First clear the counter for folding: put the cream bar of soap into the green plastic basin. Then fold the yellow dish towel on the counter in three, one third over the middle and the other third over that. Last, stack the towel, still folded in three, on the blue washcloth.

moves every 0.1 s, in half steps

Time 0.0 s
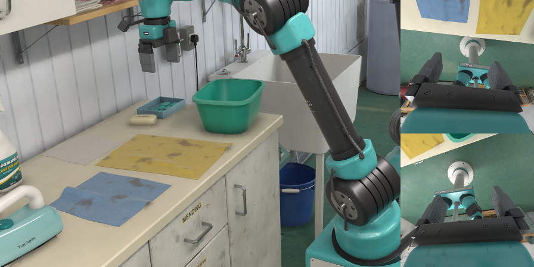C522 R548582704501600500556500583094 L467601623500600499556500583094

R500500500500500500484
R493506502500504500500
R484512506500512500500
R468526513498522501500
R454538521497534503500
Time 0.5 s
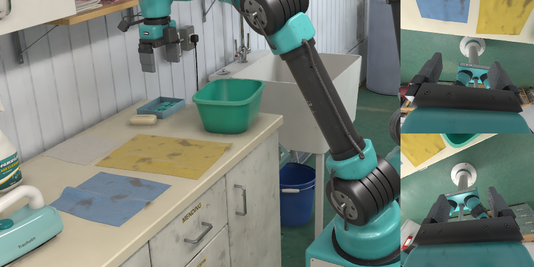C522 R543586706500600499566501575078 L467601623500600499556500583094

R437554530497546503500
R421564536495558505500
R410572540495564505500
R407576541494566507500
R405578543494568509500
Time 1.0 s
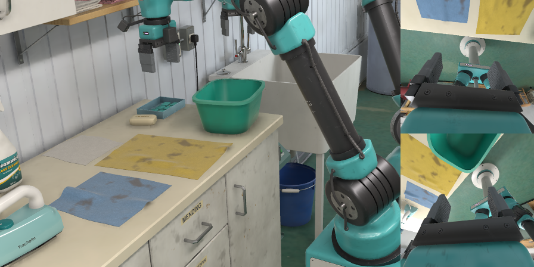C522 R520605716494600496596507528078 L467601623500600499556500583094

R405578544492568508500
R405578543491568510500
R407576543491568512500
R405576544491568512500
R405576543490566514500
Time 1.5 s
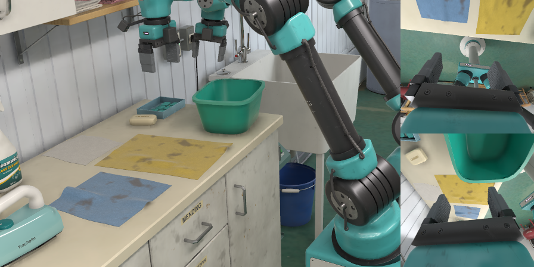C522 R495626728482598495592515464078 L467601623500600499556500583094

R405574543488566516500
R405574543486564515500
R403576542486564517500
R407574543485564519500
R405574544485566521500
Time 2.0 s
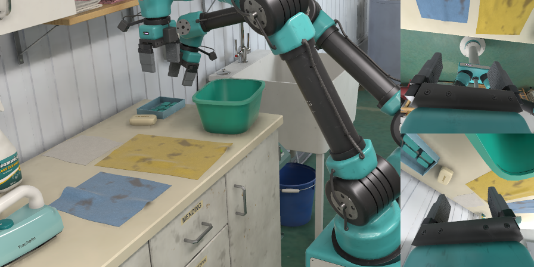C522 R469647740465594498551517415078 L467601623500600499556501583094

R405572543482564522500
R409568542482560524500
R411568542481558526500
R421562538482552524500
R435552531485544521500
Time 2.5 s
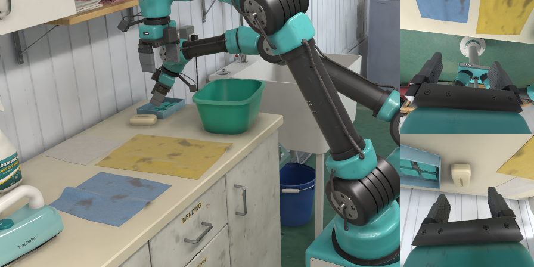C522 R446665751447585506497505400078 L467601623500600499556500583094

R449538522489534518500
R466522514495520513500
R481510510496510507500
hold
R498500500500502500500
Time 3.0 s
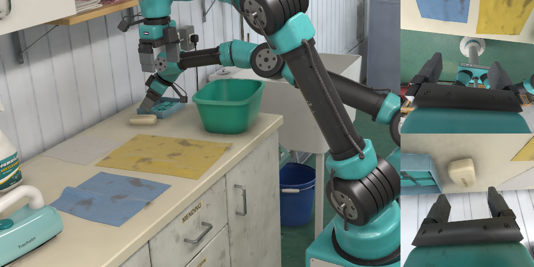C522 R440670754442581510483500402078 L467601623500600499556500583094

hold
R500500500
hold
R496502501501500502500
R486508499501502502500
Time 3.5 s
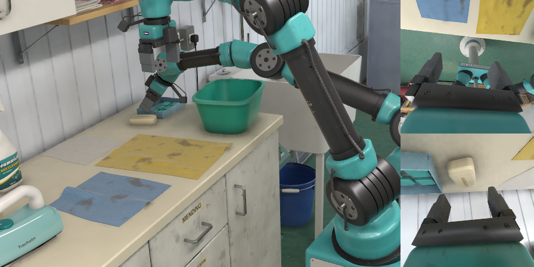C522 R439671754442580511482500402078 L467601623500600499556500583094

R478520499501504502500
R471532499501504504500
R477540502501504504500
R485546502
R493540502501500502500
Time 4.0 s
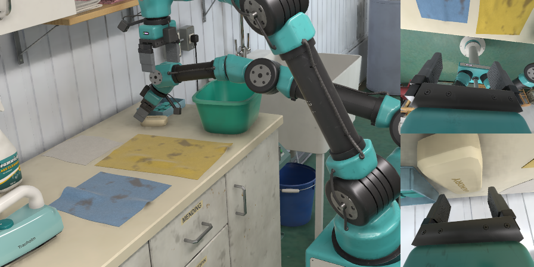C522 R434681754440579513479500402078 L467601623500600499556500583094

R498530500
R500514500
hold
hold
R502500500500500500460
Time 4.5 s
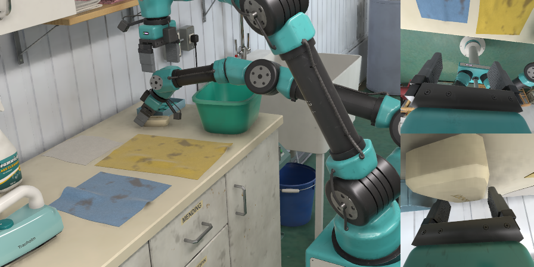C522 R434684754439578513479501402077 L467601623500600499556500583094

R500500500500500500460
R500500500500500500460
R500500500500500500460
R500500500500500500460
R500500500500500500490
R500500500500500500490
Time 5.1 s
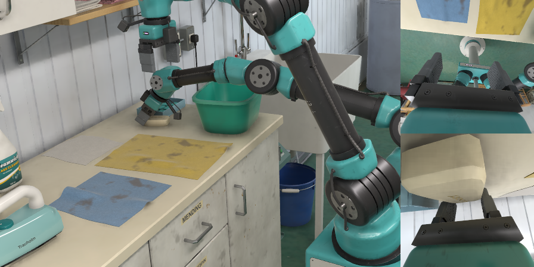C522 R434684754439578513479501402051 L467601623500600499556500583094

R500500500500500500490
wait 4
R504486499500496498500
R511470499503490497500
R520446495507480496500
R531428491510472494500
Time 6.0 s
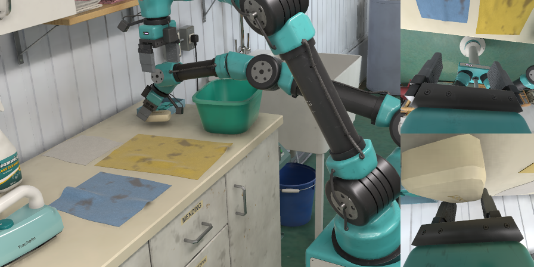C522 R436678753440579510487503401051 L467601623500600499556500583094

R546406489510464492500
R557404485511458490500
R566406481508456492500
R573412479508454492500
R583424479506452491500
